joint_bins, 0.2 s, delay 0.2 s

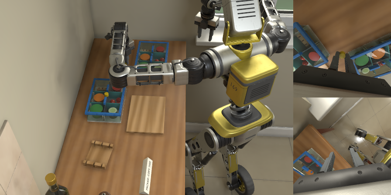R joints 99 25 -82 112 -78 98 145, 353 -47 171, 0 0 -100, -83 -55 0, 48. L joints 85 70 -80 99 91 -96 46, 427 372 105, -1 -2 -100, 30 -95 2, 18. Torso joints 398. Base. Camera -888 872 1305, 63 -30 -72, -44 -90 -2

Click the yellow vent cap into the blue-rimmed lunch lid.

128 128 128 128 128 128 128 111 130 103 128 126 128 127 141 17 128 128 128 128
